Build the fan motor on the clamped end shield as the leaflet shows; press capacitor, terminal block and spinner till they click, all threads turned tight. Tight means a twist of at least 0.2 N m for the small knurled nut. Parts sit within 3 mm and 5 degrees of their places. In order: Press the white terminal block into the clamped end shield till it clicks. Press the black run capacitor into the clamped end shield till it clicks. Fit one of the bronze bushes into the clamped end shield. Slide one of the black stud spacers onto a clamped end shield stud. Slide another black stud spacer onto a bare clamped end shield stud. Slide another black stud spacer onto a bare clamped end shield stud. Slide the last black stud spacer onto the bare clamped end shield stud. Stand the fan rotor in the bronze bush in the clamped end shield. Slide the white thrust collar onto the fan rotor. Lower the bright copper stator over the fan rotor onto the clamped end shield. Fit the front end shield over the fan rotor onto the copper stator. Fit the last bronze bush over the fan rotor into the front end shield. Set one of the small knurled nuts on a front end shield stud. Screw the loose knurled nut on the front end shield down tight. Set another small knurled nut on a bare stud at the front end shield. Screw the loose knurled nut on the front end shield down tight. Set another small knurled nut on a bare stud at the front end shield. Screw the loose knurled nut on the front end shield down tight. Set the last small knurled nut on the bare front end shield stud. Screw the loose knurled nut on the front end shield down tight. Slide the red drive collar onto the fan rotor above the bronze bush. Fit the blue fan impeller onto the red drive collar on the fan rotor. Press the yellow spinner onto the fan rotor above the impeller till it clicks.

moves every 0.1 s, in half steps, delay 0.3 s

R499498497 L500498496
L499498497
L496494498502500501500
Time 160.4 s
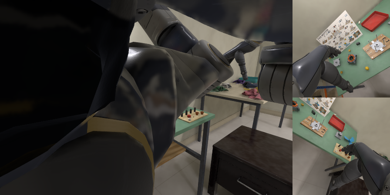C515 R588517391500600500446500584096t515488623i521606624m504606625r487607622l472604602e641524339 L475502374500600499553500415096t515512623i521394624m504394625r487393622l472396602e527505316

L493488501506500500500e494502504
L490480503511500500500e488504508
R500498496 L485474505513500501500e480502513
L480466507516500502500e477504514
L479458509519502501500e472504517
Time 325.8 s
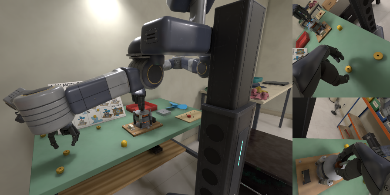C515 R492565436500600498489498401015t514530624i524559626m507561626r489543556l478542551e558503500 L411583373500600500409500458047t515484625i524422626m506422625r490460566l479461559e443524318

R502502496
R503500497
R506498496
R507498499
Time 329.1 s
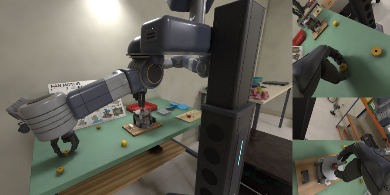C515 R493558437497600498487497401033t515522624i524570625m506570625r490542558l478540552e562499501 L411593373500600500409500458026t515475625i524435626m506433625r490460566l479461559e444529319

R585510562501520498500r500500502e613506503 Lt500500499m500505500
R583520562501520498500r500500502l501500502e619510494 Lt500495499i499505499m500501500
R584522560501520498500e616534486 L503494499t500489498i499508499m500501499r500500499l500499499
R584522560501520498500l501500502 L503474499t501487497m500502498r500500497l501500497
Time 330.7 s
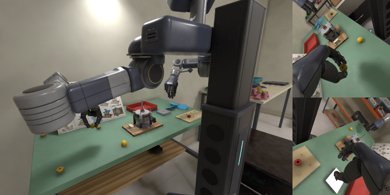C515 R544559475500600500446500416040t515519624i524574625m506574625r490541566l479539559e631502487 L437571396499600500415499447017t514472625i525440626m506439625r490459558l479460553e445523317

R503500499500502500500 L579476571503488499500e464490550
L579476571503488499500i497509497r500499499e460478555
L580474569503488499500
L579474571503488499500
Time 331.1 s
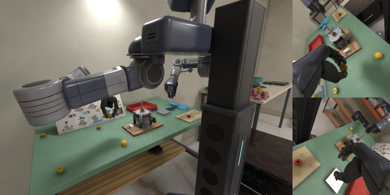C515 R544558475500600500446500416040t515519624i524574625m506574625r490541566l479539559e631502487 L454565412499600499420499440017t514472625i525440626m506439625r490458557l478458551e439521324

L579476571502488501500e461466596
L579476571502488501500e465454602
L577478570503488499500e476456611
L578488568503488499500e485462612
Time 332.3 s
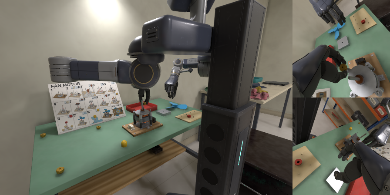C515 R545559475500600500445500416040t515519624i524574625m506574625r490541566l479539559e631502487 L495562449500600500435500424017t514472625i524440626m506439625r490457556l478458551e424506373

hold
R497500497 L499500497
L497500497
hold
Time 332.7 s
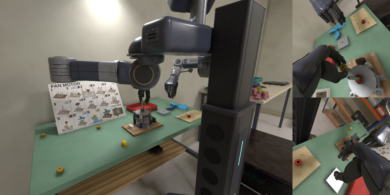C515 R545559475500600500445500416040t515519624i524574625m506574625r490541566l479539559e631502487 L495562449500600500435500424017t516472625i524440626m506440625r490457556l478458551e424506373

Lt501486497
L501500498
hold
L500500500501500498500
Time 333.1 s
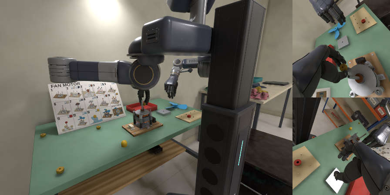C515 R544559475500600500445500416040t515519624i524574625m506574625r490541566l479539559e631502487 L494562448500600500435500424017t516472625i524440626m506440625r490457556l478458551e424506372

L498500499500500496500
L496500498500500494500
L496500498500500494500
L498500499500500496500
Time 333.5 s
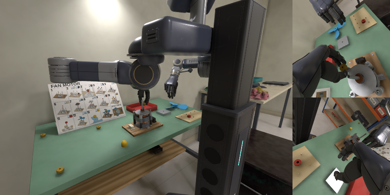C515 R544559475500600500445500416040t515519624i524574625m506574625r490541566l479539559e631502487 L494563449500600500435500424017t515472625i524440626m506440625r490457556l478458551e424507372

L498502499
L500506500
L501508498
L502506496
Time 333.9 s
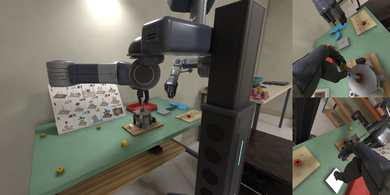C515 R544559475500600500445500416040t515519624i524574625m506574625r490541566l479539559e631502487 L494563449504600500435503424017t515472625i524440626m506440625r490457556l478458551e424509370

L502506496
L501508498
hold
hold
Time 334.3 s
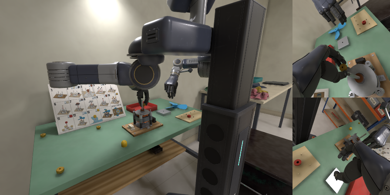C515 R544559475500600500445500416040t515519624i524574625m506574625r490541566l479539559e631502487 L494564449505600500435503424017t515472625i524440626m506440625r490457556l478458551e424510370

L502504494
L504504491
L505504493
L505504498
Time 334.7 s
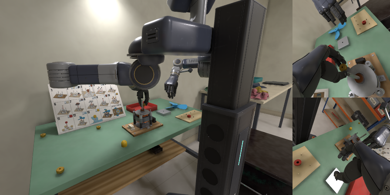C515 R544559475500600500445500416040t515519624i524574625m506574625r490541566l479539559e631502487 L494564449505600500435503424017t515472625i524440626m506440625r490457556l478458551e424511370

L503498503
L498498504
L497498503
L496498500
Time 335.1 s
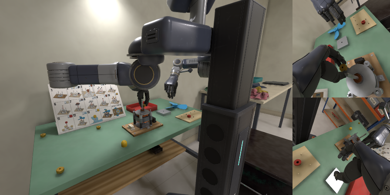C515 R544559475500600500445500416040t515519624i524574625m506574625r490541566l479539559e631502487 L494565449504600500435503424017t515472625i524441626m506440625r490457556l478458551e424511370

L496498498
L498498495
L499498493
L500498494
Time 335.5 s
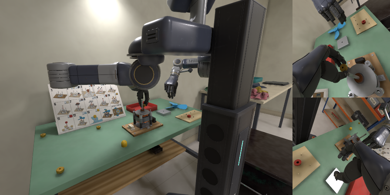C515 R544559475500600500445500416040t515519624i524574625m506574625r490541566l479539559e631502487 L494565449505600500435503424017t515472625i524440626m506440625r490457556l478458551e424511370

L504500495
L506500496
L503500499
L500500500
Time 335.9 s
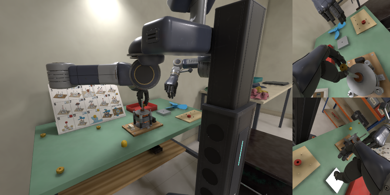C515 R544559475500600500445500416040t515519624i524574625m506574625r490541566l479539559e631502487 L494565448505600500435503424017t515472625i524440626m506440625r490457556l478458551e424511369

L500500500
hold
L501500498
hold
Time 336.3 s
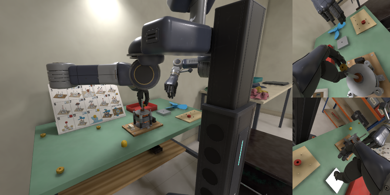C515 R544559475500600500445500416040t515519624i524574625m506574625r490541566l479539559e631502487 L494565448504600500435503424017t515472625i524440626m506440625r490457556l478458551e424511370

L501500498
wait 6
L501504498501500498500t502481494i499511497m499506498
L501510498t502480493m499507497
L501512498502498496500i498511496e502510496
L501512498502504496500m500507497e503510499
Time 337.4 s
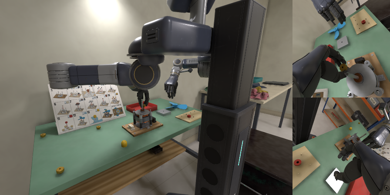C515 R544559475500600500445500416040t515519624i524574625m506574625r490541566l479539559e631502487 L494565449504600500435503424017t515472625i524440626m506440625r490457556l478458551e424511370

L502508501501532498500e503542510
L502504501500562500500e509568532
L503502499500580500500
L503504499500594500500
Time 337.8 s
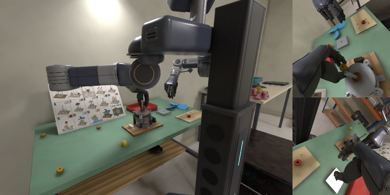C515 R544559475500600500445500416040t515519624i524574625m506574625r490541566l479539559e631502487 L494568449507600501434505425016t514471624i525441626m505440625r490457556l478458551e424513369

L503504499500604500500e520508599
L503502499500606500500
R501498498 L503502499499606502500e537478612
L503504499499606502500e544470609
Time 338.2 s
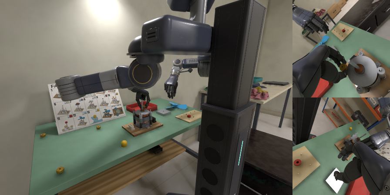C515 R544559475500600500445500416040t515519624i524574625m506574625r490541566l479539559e631502488 L494568449506600497404505471016t516471624i525440626m505441624r490457556l478458551e427524380

L501504498500608500500
L502502496500608500500i497513496m500505499e556454592
L501502498499590502500e550426574
L501502498499548502500
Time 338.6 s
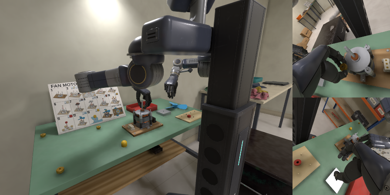C515 R544559475500600500445500416040t515519624i524574625m506574625r490541566l479539559e631502487 L494568449502600494412505548015t516471624i525439626m506441624r490457556l478458551e434520403

L501502498500514500500
hold
Lt500482494m500505497
hold
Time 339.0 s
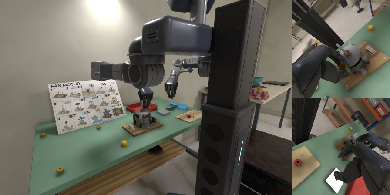C515 R544559475500600500445500416040t515519624i524574625m506574625r490541566l479539559e631502487 L494568448498600493456506589016t516470624i525439627m506440625r490457556l478458551e443510417

Le502528501
Le503552499
Le502556494
Lt500485496i498511496m500504498e505546498
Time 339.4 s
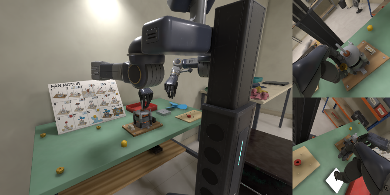C515 R544559475500600500445500416040t515519624i524574625m506574625r490541566l479539559e631502487 L494568448498600493456506590016t516470624i525439627m506440625r490457556l478458551e444511417

Lt500494499i499504499m500502500
L501502498502492501500t500501500i500499500m500499500e495496496
L499496497506456500500t500502500i500498500m500498500e465462464
L500490496512414503500t500503500i500497500m500497500e439462426
